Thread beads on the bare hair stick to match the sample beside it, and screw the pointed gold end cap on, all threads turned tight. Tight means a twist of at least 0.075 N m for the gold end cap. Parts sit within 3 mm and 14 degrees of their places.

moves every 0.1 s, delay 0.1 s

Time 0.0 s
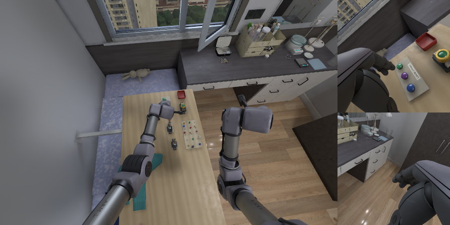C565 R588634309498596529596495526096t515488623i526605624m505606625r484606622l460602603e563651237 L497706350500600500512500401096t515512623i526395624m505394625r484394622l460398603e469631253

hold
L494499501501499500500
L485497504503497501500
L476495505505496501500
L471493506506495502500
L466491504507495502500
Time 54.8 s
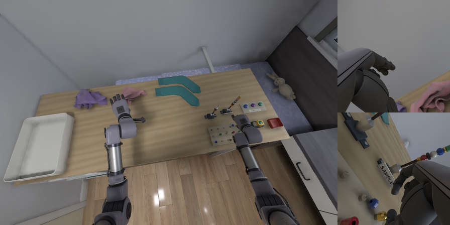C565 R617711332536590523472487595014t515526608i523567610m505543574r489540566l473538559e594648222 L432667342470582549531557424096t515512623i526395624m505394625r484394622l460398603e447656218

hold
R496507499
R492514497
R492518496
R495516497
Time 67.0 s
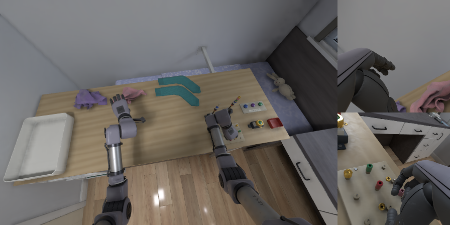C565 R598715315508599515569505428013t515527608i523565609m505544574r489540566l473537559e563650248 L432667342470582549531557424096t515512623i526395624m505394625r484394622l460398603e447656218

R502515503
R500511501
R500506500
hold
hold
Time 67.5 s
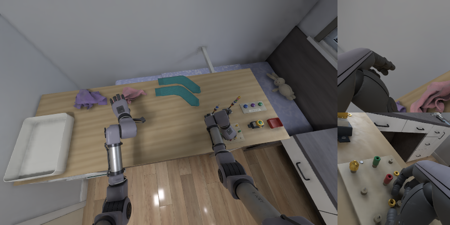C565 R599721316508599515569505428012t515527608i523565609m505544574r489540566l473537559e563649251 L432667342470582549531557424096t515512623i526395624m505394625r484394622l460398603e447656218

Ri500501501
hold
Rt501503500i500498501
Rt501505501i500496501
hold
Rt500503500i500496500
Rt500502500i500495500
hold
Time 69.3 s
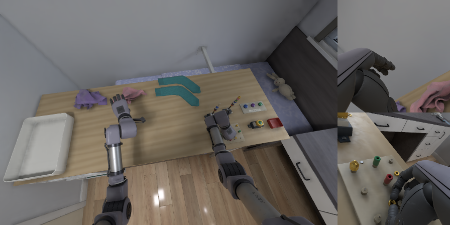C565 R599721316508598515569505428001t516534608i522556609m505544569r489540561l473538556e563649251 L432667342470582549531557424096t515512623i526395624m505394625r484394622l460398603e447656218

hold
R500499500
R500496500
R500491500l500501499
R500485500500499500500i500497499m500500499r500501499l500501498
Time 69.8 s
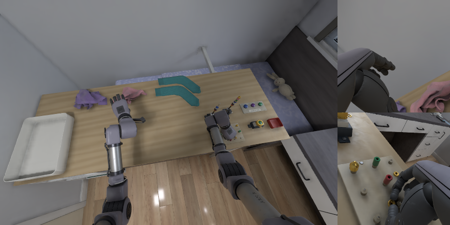C565 R599719316508599515569505428001t516534608i522556609m505544567r488541560l473539555e563650250 L432667342470582549531557424096t515512623i526395624m505394625r484394622l460398603e447656218

R499477501500496500500
R497468504500492500500
R494462509500487500500
R491462513500483500500i500496498
R489464515500481500500
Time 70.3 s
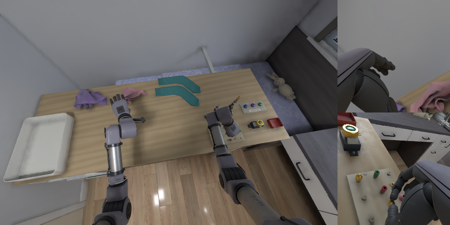C565 R597702320505598517581506441001t516534608i522556609m505544566r488542559l472539553e563651246 L432667342470582549531557424096t515512623i526395624m505394625r484394622l460398603e447656218

R488466516500481500500t501505498i500495497m500501498r500500499l500500499
R489468516500481500500r500500498l500501499
R490469515500481500500m500501498l500501498
R490469515500481500500t501503499i500497498l500500499
R489468516500481500500m500500501r500500501l500499501
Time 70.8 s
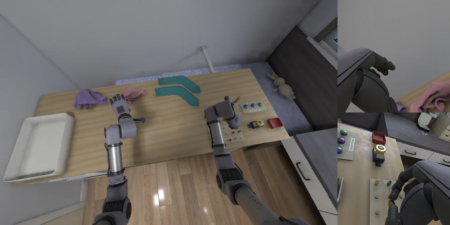C565 R591685327499599517596505472002t516534608i522556609m505545564r488542557l472540551e560651246 L432667342470582549531557424096t515512623i526395624m505394625r484394622l460398603e447656218

R487468518500481500500t500503499m500499502
R486467520500481500500r500499502
R483471524501483500500
R479479529501486500500
R478489528500491500500
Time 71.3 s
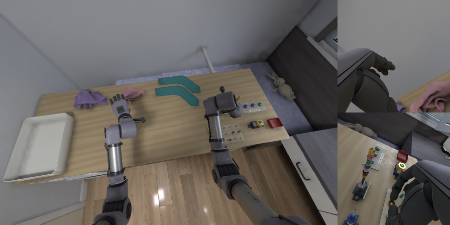C565 R582670339494598516600505503001t515534608i522555609m505544566r488541559l473539553e555648253 L432667342470582549531557424096t515512623i526395624m505394625r484394622l460398603e447656218

R482497523
R489502514
R495502506
hold
hold
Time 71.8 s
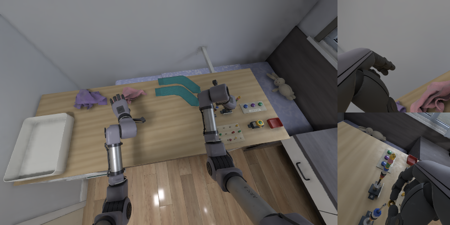C565 R577670346494598516600505507001t515534608i522555609m505544566r488541559l473539553e550645258 L432667342470582549531557424096t515512623i526395624m505394625r484394622l460398603e447656218

hold
R500501502
R500502504
R500501505
R500501504
R499503502
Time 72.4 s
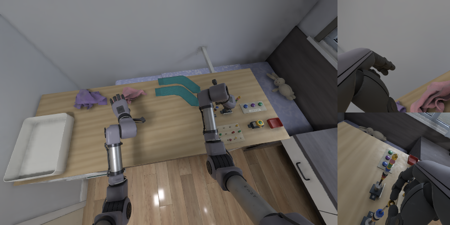C565 R577670347494598516600505506001t515534608i522555609m505544566r488541559l473539553e550645259 L432667342470582549531557424096t515512623i526395624m505394625r484394622l460398603e447656218

R499506500
R500508500
R501510500
R501516500
R500522500
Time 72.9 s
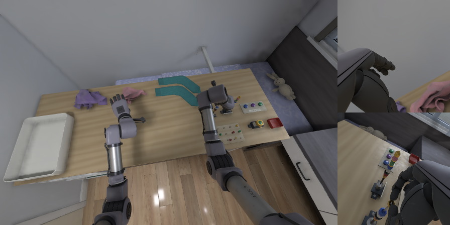C565 R577675348494598516600505506001t515533608i522555609m505544566r488541559l473539553e550645258 L432667342470582549531557424096t515512623i526395624m505394625r484394622l460398603e447656218

R500522500
R500517500
R500509500
R500503500
hold
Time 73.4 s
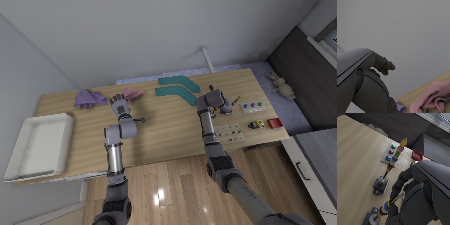C565 R577683348494598516600505506001t515533608i522555609m505544566r488541559l473539553e551646257 L432667342470582549531557424096t515512623i526395624m505394625r484394622l460398603e447656218

R500500500
Rt501502499i500498499m500500501l500500501
Rt500501500i500499500
Rt500499500i500501500m500500499l500500499
Rm500500499l500500499
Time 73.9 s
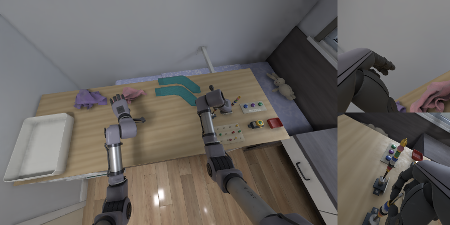C565 R577683348494598516600505506001t515533609i522555609m505544566r488541559l473539553e551646257 L432667342470582549531557424096t515512623i526395624m505394625r484394622l460398603e447656218

Rt500498500i500502500
Rt500496500i500506500m500500504r500499503l500499503
Rt500495500i501508501m500500506r500499505l500499505
Rt500497500m500500506r500499505l500499505
Rm500500504r500500504l500499504
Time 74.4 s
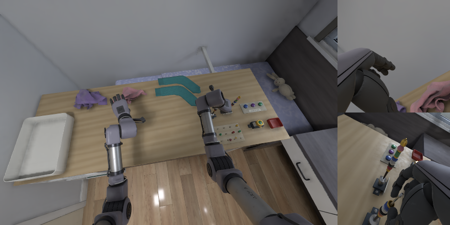C565 R577683348494598516600505506010t515528608i522563610m505544571r489540564l473538557e551646257 L432667342470582549531557424096t515512623i526395624m505394625r484394622l460398603e447656218

Ri500501500m500500503
Rl500500501
hold
R500500498
R502500492
R505501485500499500500
R513504477502498500500
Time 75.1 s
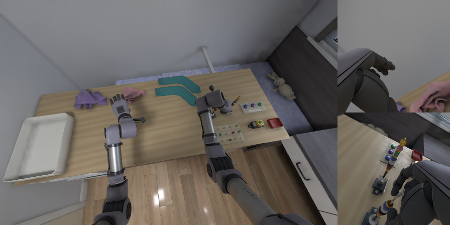C565 R577682346494598516600505507011t515528609i522564610m505544574r489540566l473538559e551648254 L432667342470582549531557424096t515512623i526395624m505394625r484394622l460398603e447656218

R520507473504497501500
R530513471506495501500
R537517473508494502500
R542520474510492503500
R543520475511491503500
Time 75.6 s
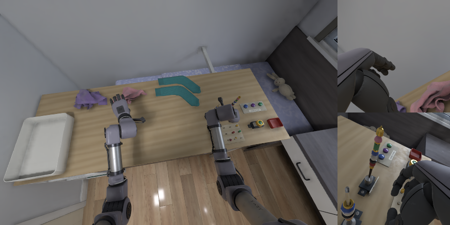C565 R591688332490596525599507515011t515528609i522564610m505544574r489540566l473538559e569655233 L432667342470582549531557424096t515512623i526395624m505394625r484394622l460398603e447656218

R543521474512490504500
R542520474512490505500
R543520474512491505500
R542520475511492505500
R539522477509492505500
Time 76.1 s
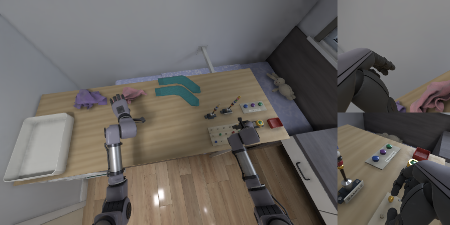C565 R612699320477588542594509533011t515528609i522564610m505544574r489540566l473538559e600645208 L432667342470582549531557424096t515512623i526395624m505394625r484394622l460398603e447656218

R533522481507494504500
R522522489505496502500
R511521495503498501500
R503514499502499501500
hold
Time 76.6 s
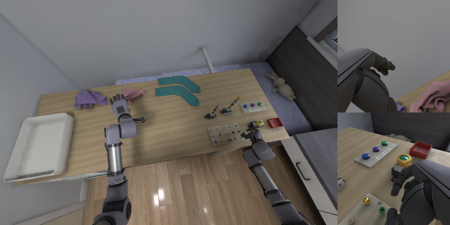C565 R631704310469582547590510542011t515528609i522564610m505544574r489540566l473538559e613635200 L439662338470582549531557424096t515512623i526395624m505394625r484394622l460398603e455650214

hold
hold
R495505507
R491510513
R490515514
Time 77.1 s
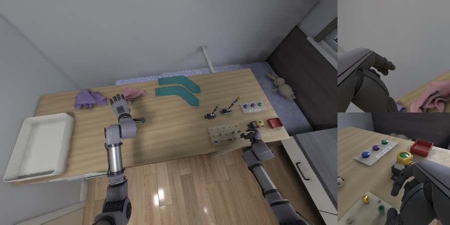C565 R623711315469582548590510542011t515528609i522564610m505544574r489540566l473538559e602644206 L432668342470582549531557424096t515512623i526395624m505394625r484394622l460398603e447656218

R493518509
R496516504
R498511501
hold
R501501500
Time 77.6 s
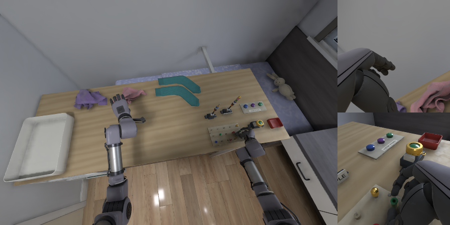C565 R620718319468582548590510542011t515528609i522564610m505544574r489540566l473538559e597647210 L432667342470582549531557424096t515512623i526395624m505394625r484394622l460398603e447656218

hold
hold
Rt500502500i500498500
R500500499t500505500i499495500
hold
Ri499495500
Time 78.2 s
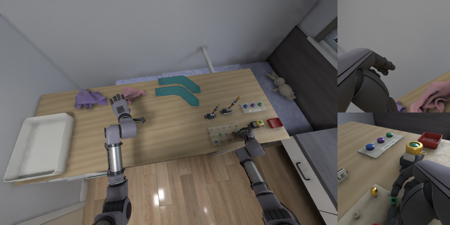C565 R620718318469582548590510542005t515532609i522560610m505544574r489540566l473538559e597647210 L432667342470582549531557424096t515512623i526395624m505394625r484394622l460398603e447656218

Rt500502500i499495500
Rt500502500i499495500
Rt501499499i500499499
Rt501502498i500497497m500500498r500500499l500500499
Rt501505497i500495496m500500497r500500497l500500497
